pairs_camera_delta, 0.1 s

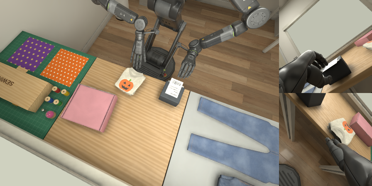R 13 -274 921, 5 18 98, -21 96 -17, 28, tips 55 104 74, 27 143 96, 4 150 106, -17 145 98, -40 123 85. L 254 -113 792, -35 88 32, 29 -22 93, 34, tips 15 -23 124, 21 -71 125, 5 -72 125, -12 -72 122, -28 -74 109. Base. Camera 779, -1 -37 -93

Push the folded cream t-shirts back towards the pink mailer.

R: position x=-3 y=+5 z=-3 grip=-1 thumb thumb_x=+0 thumb_y=+0 thumb_z=+0 index index_x=+0 index_y=+0 index_z=+0 middle middle_x=+0 middle_y=+3 middle_z=-4 ring ring_x=+0 ring_y=+0 ring_z=-1 | L: position x=+0 y=+0 z=+0 grip=+1 thumb thumb_x=+0 thumb_y=+0 thumb_z=+0 index index_x=+0 index_y=+0 index_z=+0 middle middle_x=+0 middle_y=+1 middle_z=-1 ring ring_x=+0 ring_y=-1 ring_z=+0 little little_x=+0 little_y=-1 little_z=+0
